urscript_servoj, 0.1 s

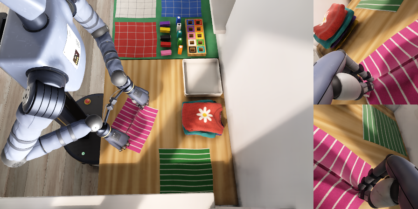R joints -42 22 -15 133 -26 -65 59, 259 -244 800, 0 0 -100, 90 -43 0, 0, tips 13 38 125, 20 51 126, 5 52 125, -12 47 122, -28 49 109. L joints 13 13 -68 108 -9 -74 47, 344 -65 799, 0 0 -100, -90 43 0, 0, tips 17 -43 125, 22 -55 127, 2 -47 124, -12 -47 122, -28 -49 110. Torso joints 775. Base. Camera 403 -534 1985, 2 37 -93, 100 -3 1
servoj([-0.7326, 0.3798, -0.2580, 2.3158, -0.4455, -1.1274, 1.0266]) # right
rq_move(255) # right
set_thumb([0.013, 0.038, 0.125]) # right
set_index([0.020, 0.051, 0.126]) # right
set_middle([0.005, 0.052, 0.125]) # right
set_ring([-0.012, 0.047, 0.122]) # right
set_little([-0.028, 0.049, 0.109]) # right
servoj([0.2193, 0.2348, -1.1846, 1.8892, -0.1602, -1.2868, 0.8139]) # left
rq_move(255) # left
set_thumb([0.017, -0.043, 0.125]) # left
set_index([0.022, -0.055, 0.127]) # left
set_middle([0.002, -0.047, 0.124]) # left
set_ring([-0.012, -0.047, 0.122]) # left
set_little([-0.028, -0.049, 0.110]) # left
set_torso([0.775])
set_base([0.000, 0.000, 0.0000])

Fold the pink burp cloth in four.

servoj([-0.7365, 0.3865, -0.2556, 2.3745, -0.4286, -1.1729, 0.9966]) # right
set_thumb([0.019, 0.073, 0.107]) # right
set_index([0.019, 0.032, 0.117]) # right
set_middle([0.005, 0.042, 0.120]) # right
set_ring([-0.012, 0.048, 0.122]) # right
servoj([0.2231, 0.2294, -1.1739, 1.9397, -0.1536, -1.3455, 0.8019]) # left
set_thumb([0.020, -0.076, 0.108]) # left
set_index([0.019, -0.030, 0.116]) # left
set_middle([0.004, -0.039, 0.120]) # left
set_base([0.000, 0.000, 0.0001])
